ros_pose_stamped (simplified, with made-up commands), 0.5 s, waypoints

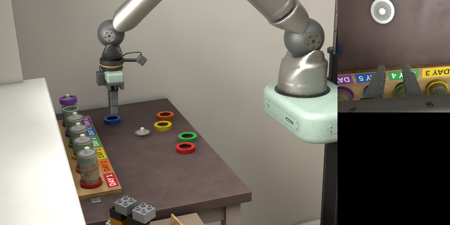R 609 -87 103, 6 0 -100, 0 100 0, 26. Camera 842 1422 659, -24 -90 -36, -96 28 -5
pose: {position: {x: 0.6092, y: -0.0870, z: 0.1033}, orientation: {x: 0.000, y: 1.000, z: 0.000, w: 0.031}}
gripper: {position: 0.0260}

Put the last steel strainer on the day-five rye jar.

pose: {position: {x: 0.5239, y: -0.1014, z: 0.0495}, orientation: {x: 0.000, y: 1.000, z: 0.000, w: 0.002}}
